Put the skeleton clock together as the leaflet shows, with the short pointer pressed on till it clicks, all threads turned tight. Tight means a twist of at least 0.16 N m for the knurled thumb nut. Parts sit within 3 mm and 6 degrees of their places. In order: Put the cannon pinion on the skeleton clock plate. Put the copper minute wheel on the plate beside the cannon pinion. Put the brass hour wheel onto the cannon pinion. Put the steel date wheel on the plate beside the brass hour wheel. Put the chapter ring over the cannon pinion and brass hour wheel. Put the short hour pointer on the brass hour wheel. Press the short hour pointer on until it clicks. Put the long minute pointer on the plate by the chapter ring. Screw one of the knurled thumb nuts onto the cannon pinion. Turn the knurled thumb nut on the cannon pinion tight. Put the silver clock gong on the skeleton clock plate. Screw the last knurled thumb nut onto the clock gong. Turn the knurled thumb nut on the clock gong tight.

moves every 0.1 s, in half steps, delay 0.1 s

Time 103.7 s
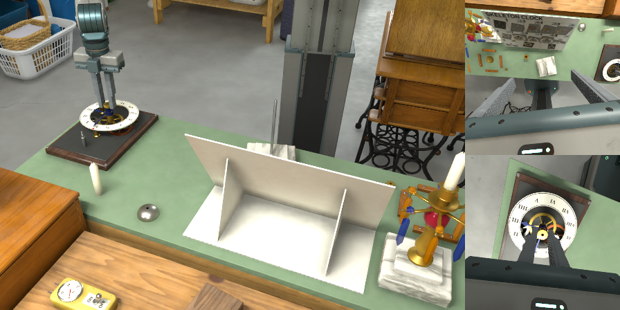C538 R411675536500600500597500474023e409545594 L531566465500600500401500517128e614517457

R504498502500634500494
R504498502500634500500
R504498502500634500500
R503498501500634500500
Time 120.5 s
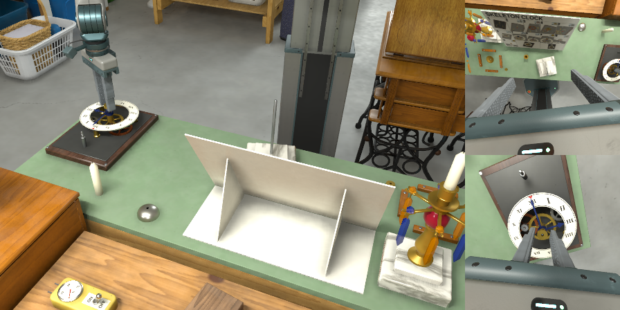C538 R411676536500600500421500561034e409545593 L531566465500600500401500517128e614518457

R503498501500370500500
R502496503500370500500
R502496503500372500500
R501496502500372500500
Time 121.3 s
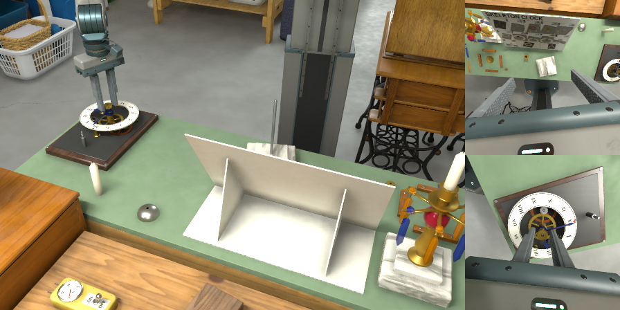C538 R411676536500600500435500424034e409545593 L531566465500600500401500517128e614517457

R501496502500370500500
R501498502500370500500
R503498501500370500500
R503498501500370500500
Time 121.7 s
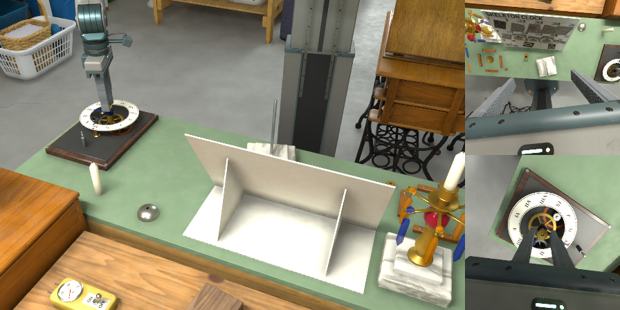C538 R411676536500600500511500401034e409545593 L531566465500600500401500517128e614517457

R503496501500370500500
R502498503500370500500
R502498503499370498500
R502498503499386498484
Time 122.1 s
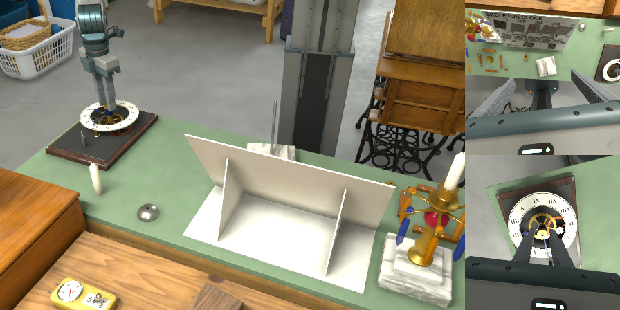C538 R411676536500600501580500440034e409545593 L531566465500600500401500517128e614517457

R503496501500458500500
R503496501498542501500
R503496501498598501500
R503496501500618500494
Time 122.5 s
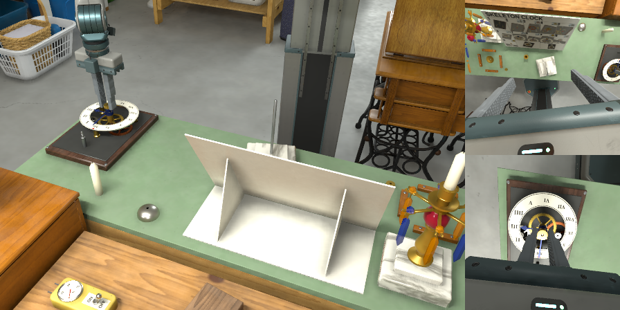C538 R411676536500600500584500445023e409544593 L531566465500600500401500517128e614517457

R503496501500622500500
R503496501500624500500
R503496501500624500500
R501496502500622500500
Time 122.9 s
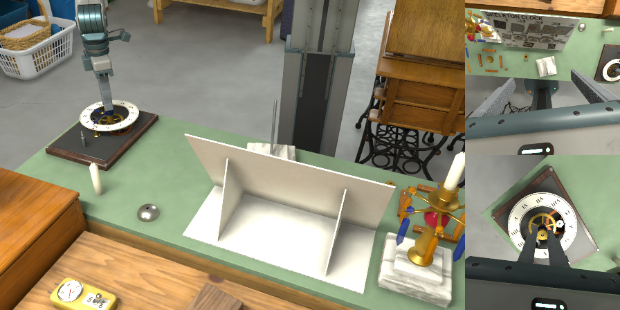C538 R411676536500600500531500405023e409545593 L531566465500600500401500517128e614517457

R501496502500622500500
R501496502500622500500
R501496502501624502500
R501496502501624502500
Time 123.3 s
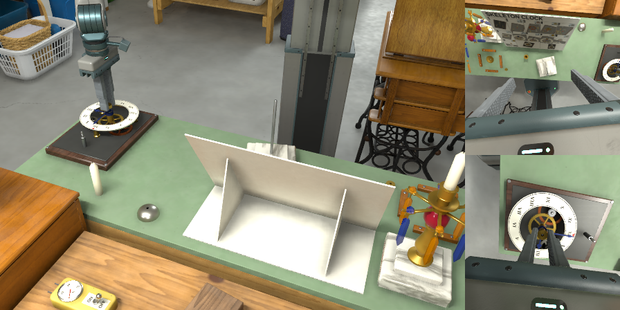C538 R411676536500600500457500410023e409544593 L531566465500600500401500517128e614518457

R501496502500622500500
R503496501500622500500
R503496501500622500500
R503496501500624500500
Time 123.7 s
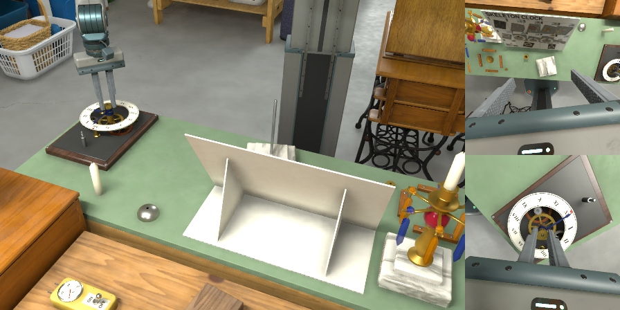C538 R411676536500600500406500465023e409545593 L531566465500600500401500517128e614517457

R503496501500624500500
R503496501500622500500
R503496501500622500500
R503496501500620500490
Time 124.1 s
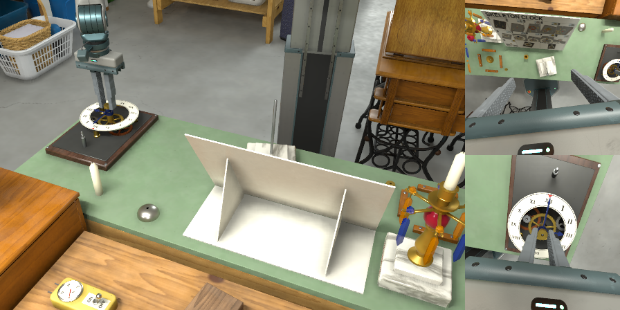C538 R411676536500600500408500540023e409545593 L531566465500600500401500517128e614517457

R503496501500604500500
R503496501500586500500
R503496501500572500500
R503496501500568500500
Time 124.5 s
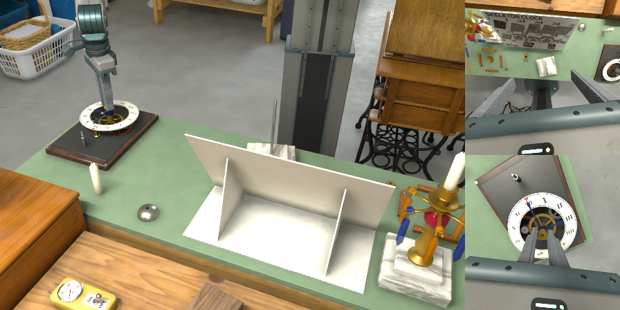C538 R411676536500600500449500586023e409545593 L531566465500600500401500517128e614518457

R503496501500568500500
R504496502500568500500
R504496502498568501500
R503496501498566501500
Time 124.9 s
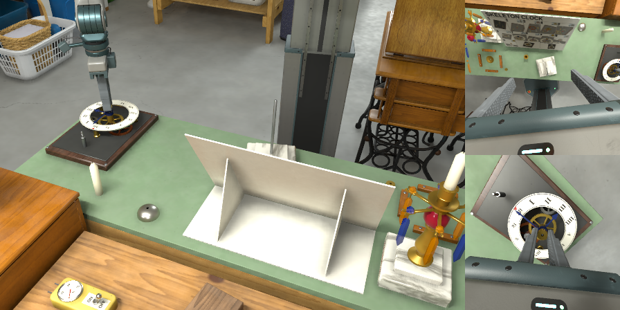C538 R411676536500600500493500600023e409545593 L531566465500600500401500517128e614518457

R503498501500552500500
R501498502500538500500
R501498502500528500500
R501498502500526500500
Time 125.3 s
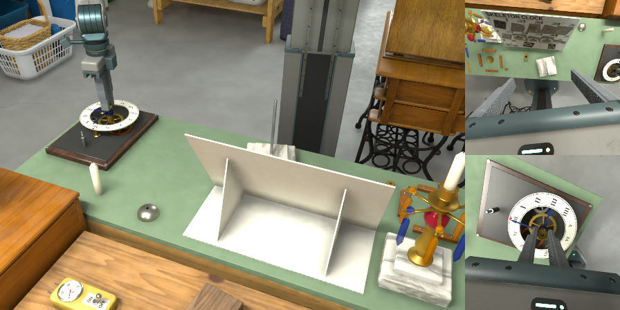C538 R411676536500600500518500598023e409545593 L531566465500600500401500517128e614518457

R503498501500524500500
R503498501500524500500
R503498501500524500500
R503498501500524500500
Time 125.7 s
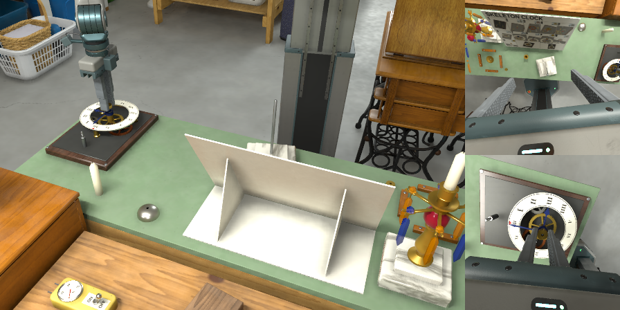C538 R411676536500600500532500595023e409545593 L531566465500600500401500517128e614518457

R501498502498524501500
R501498502498524501500
R501498502500524500500
R503498501500522500500
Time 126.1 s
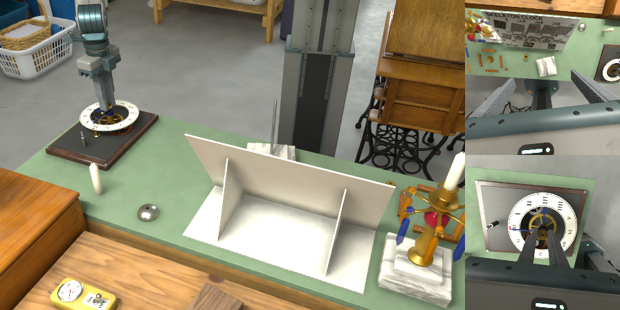C538 R411676536500600500545500589023e409545593 L531566465500600500401500517128e614518457

hold
R503498501500508500500
hold
hold
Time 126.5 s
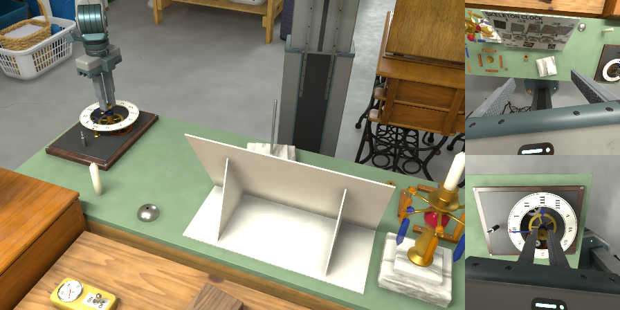C538 R411676536500600500552500585023e409545593 L531566465500600500401500517128e614518457

R501498502500502500513
hold
hold
hold
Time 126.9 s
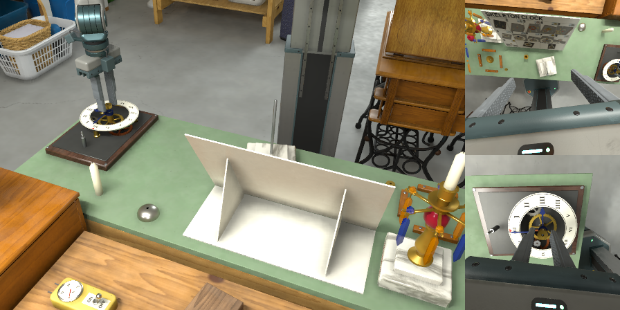C538 R411676536501600500553500585035e409545593 L531566465500600500401500517128e614518457

R504496502
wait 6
R503500501
hold
hold
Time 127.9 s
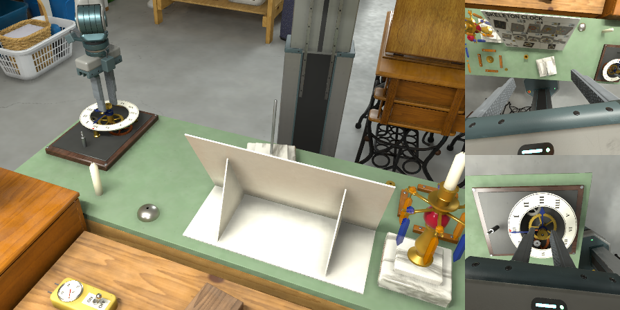C538 R411676536501600500553499585035e409545593 L531566465500600500401500517128e614517457

hold
R506478498499498503500
R511460491499494503500
R523454470500484500500
R540464448500474500510
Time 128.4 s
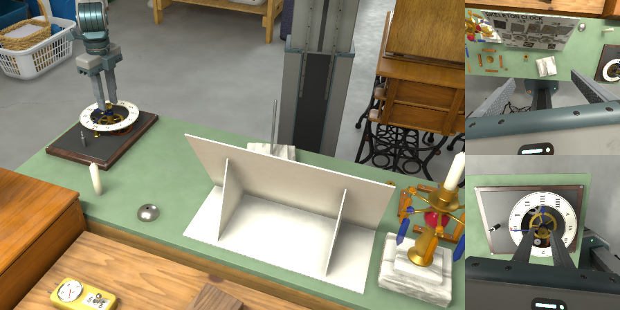C538 R412673535500600500552500586035e409543593 L531566465500600500401500517128e614517457

R556484425500466500500
R558500407500462500508
R561512396500460500500
R557516391500460500509
